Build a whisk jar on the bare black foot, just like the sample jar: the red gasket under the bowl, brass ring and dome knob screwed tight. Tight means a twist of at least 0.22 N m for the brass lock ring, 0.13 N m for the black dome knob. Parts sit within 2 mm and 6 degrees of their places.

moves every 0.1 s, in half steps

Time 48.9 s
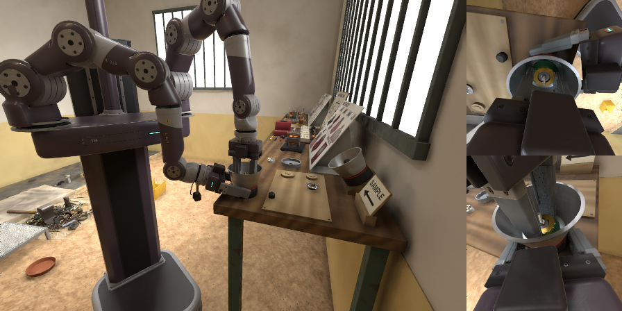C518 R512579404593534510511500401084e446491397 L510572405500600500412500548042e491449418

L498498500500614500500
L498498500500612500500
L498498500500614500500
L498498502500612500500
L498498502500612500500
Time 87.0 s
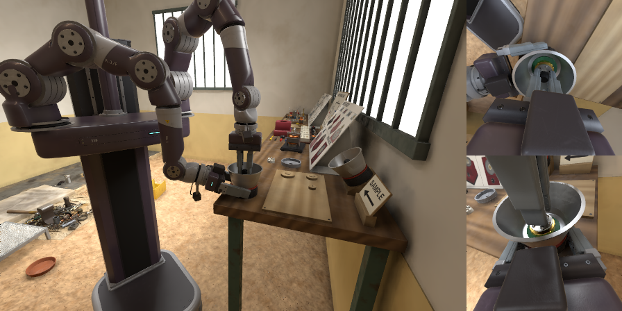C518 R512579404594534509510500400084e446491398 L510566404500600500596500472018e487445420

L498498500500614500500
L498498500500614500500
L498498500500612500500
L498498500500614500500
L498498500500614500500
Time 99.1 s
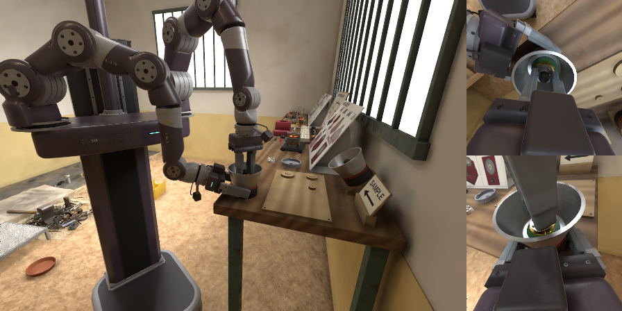C518 R512579404594534509510500400084e446491398 L510567404500600500585500553018e487446420

L498498502500488500500
L498500502500546500500
L496500501500590500500
L496500501500610500500
L498500502500614500500
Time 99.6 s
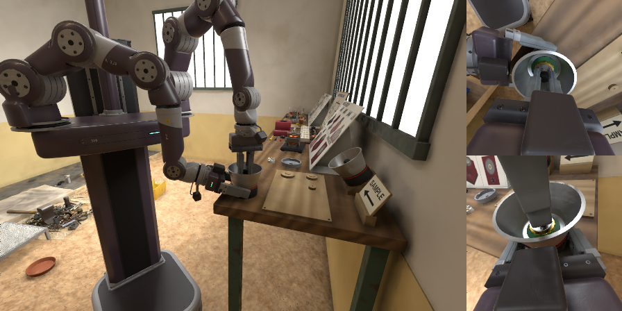C518 R512579404594534509510500400084e446491398 L510567404500600500599500513018e487445420

L498500502500614500500
L498500502500614500500
L498500500500614500500
L498500500500614500500
L498500500500614500500
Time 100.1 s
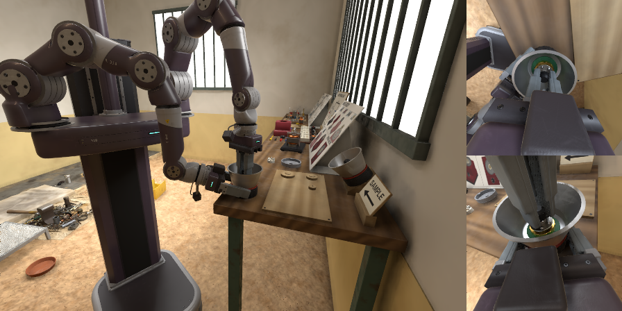C518 R512579404594534509510500400084e446491398 L509567404500600500563500422018e487446420

L498500500500614500500
L498500500500614500500
L498500500500614500500
L498500500500614500500
L498500500500614500500
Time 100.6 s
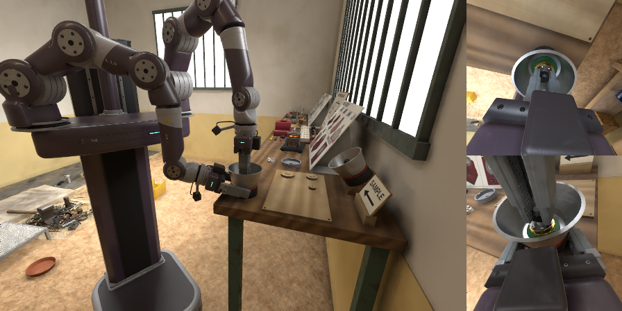C518 R512579404594534509510500400084e446491398 L509567404500600500466500406018e487445420

L498500500500614500500
L498500500500614500500
L498500500500612500500
L498500498500612500500
L498500498500614500500
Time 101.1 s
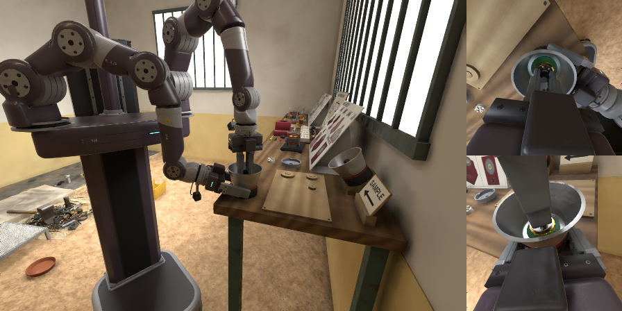C518 R512579404594534509510500400084e446491398 L510567404500600500402500480018e488445421

L498500498500614500500
L498500500500614500500
L496500499500614500500
L496500499500614500500
L496500499500614500500
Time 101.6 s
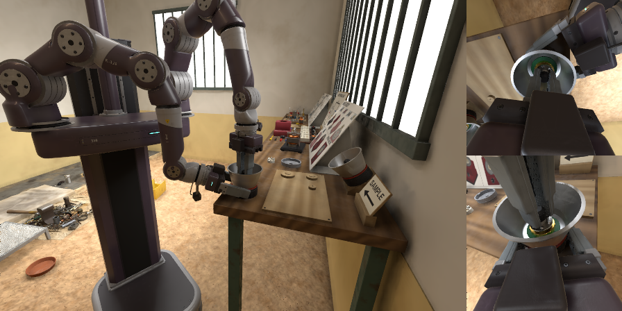C518 R512579404594534509510500400084e446491398 L510567404500600500432500573018e488446421

L496500499500612500500
L496500499500612500500
L496500499500614500500
L496500499500606500500
L496500499500568500500
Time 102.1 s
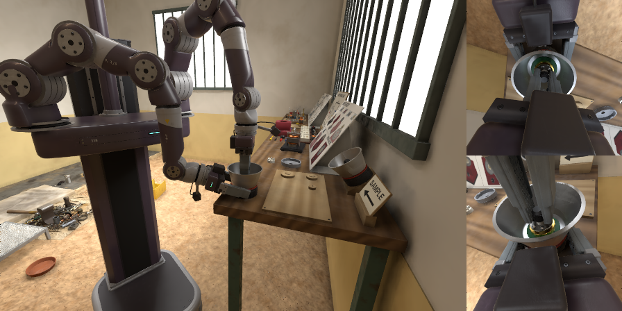C518 R511579404594534509510500400084e446491398 L510567404500600500525500597018e488446420

hold
L496500501500504500500
hold
hold
L496500501500496500514
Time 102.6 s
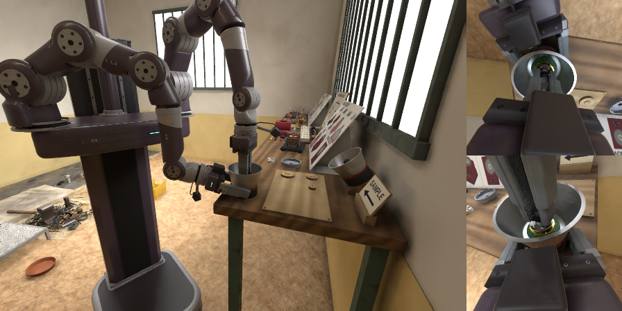C518 R511579404594534509510500400084e446491398 L510567404500600500536500593020e488446420

L496500501500484500510
L498498500500448500500
L498496500500410500500
L498498500500390500500
L498498500500388500500
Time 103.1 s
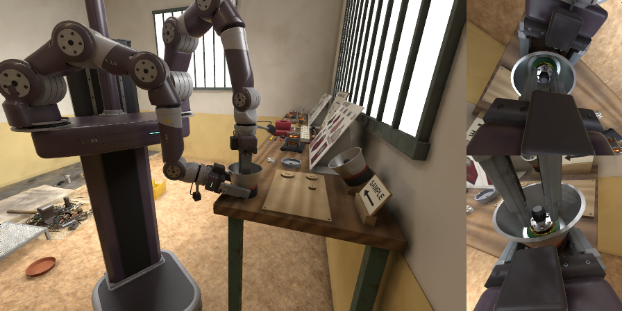C518 R511579404594534509510500400084e446491398 L509567404500600500482500598028e488446420

L498498500500388500500
L498498500500386500500
L498498502500386500500
L498498502500386500500
L498498500500388500500
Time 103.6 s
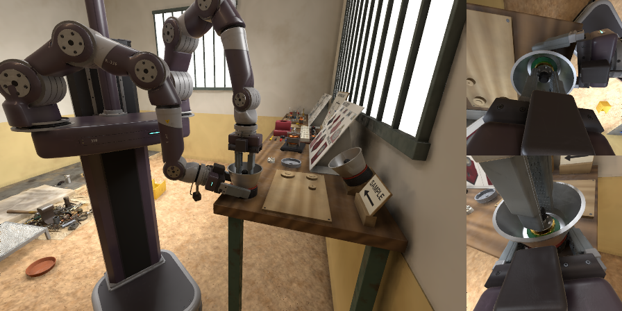C518 R512579404594534509510500400084e446491398 L510567404500600499403500526028e488446421

L498498500502388500500
L498498500502386500500
L498498500500386500500
L498498500500388500500
L498498502500388500500
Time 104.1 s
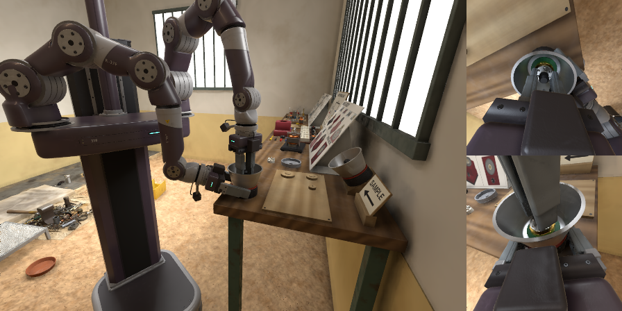C518 R512579404594534509510500400084e446491398 L510567404500600500427500431028e488446420

L496498499500386498500
L496498499500386498500
L498498500500386500500
L498498502498386500500
L498498502500388500500
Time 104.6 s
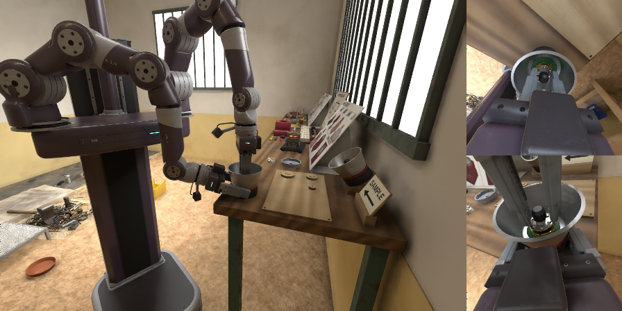C518 R512579404594534509510500400084e446491398 L510567404500600500521500402028e488446420

L498498500500386500500
L498498500500386500500
L498498500500388498500
L498498500500388498500
L498498500500386498500
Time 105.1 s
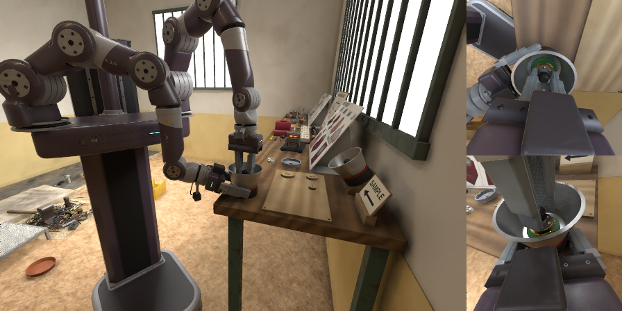C518 R512579404594534509510500400084e446491398 L510567404500600500590500457028e488446420

L498498500498386500500
L496498501498388500500
L496498501500386500500
L498498502500394500481
L498498500500436500500
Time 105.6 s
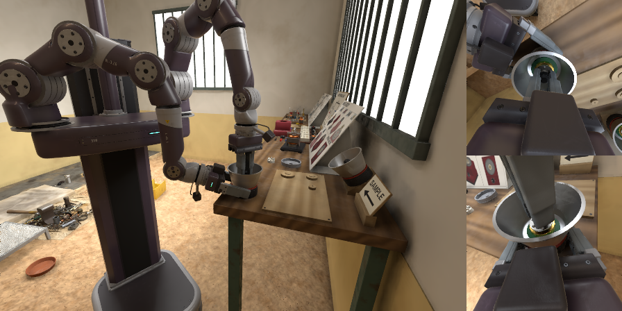C518 R512579404594534509510500400084e446491398 L510567404500600500581501559018e488446421

L498498500500486498500
L498498500500542498500
L498498500500582500500
L498500500500602500500
L498498500500604500500
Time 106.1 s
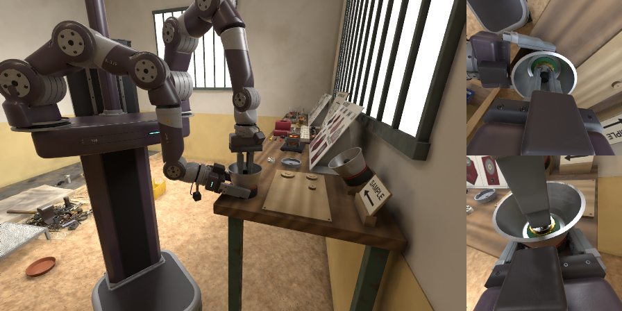C518 R512579404594534509510500400084e446491398 L510567404500600500598500518018e488446421

L498500500500604500500
L498500500500602500500
L498500500500602500500
L498500500500604500500
L498500500500604500500
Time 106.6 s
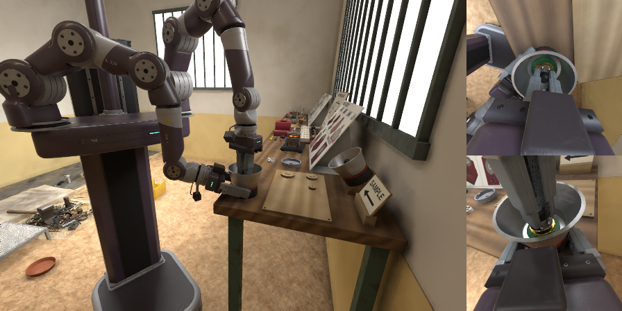C518 R512579404594534509510500400084e446491398 L510567404500600500573500432018e488446420

L498500500500604500500
L498500500500602500500
L498500500500596500500
L498500500500562500500
L498500500500524500500
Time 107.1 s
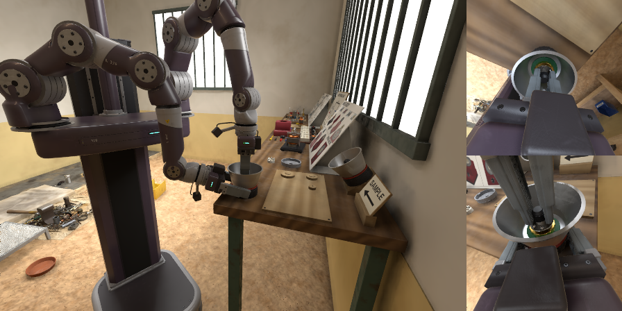C518 R512579404594534509510500400084e446491398 L510567404500600500499500400018e488446420

hold
hold
L498500500500536500500
L498500500500572500500
L498500500500590500500
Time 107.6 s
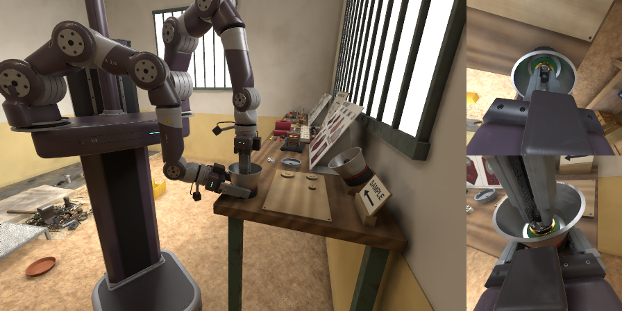C518 R512579404594534509510500400084e446491398 L510567404500600500474500404018e488446420

L498500500500592500500
L498500500500592500500
L498498500500592500500
L498498500500592500500
L498498500500592500500
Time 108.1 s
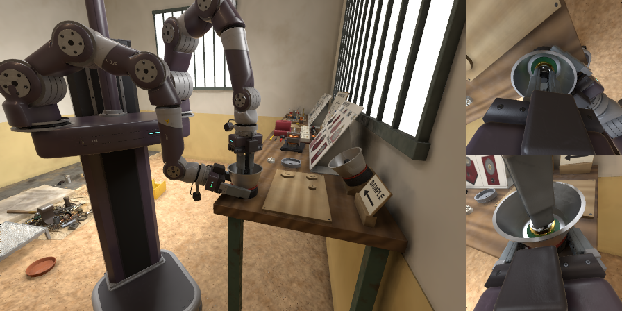C518 R512579404594534509510500400084e446491398 L510567404500600500408500462018e488446420

L498498500500590500500
L498498500500590500500
L496498499500592500500
L496498499500592500500
L498498500500592500500
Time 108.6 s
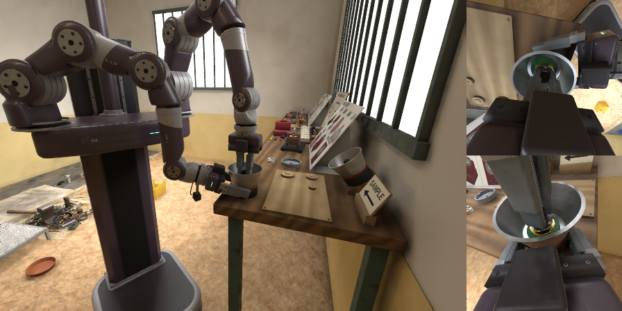C518 R512579404594534509510500400084e446491398 L510567404500600500409500542018e488446420

L498498500500592500500
L498498500500592500500
L498498500500592500500
L498498500500590500500
L496498499500584500500
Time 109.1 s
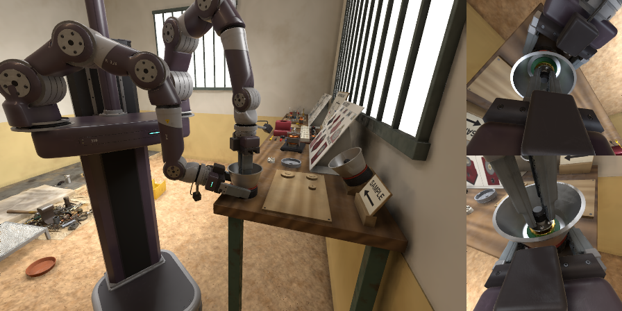C518 R512579404594534509510500400084e446491398 L510567404500600500468500595018e488446420

L496498499500554500500
L498498500500522500500
hold
hold
L498498500500494500514
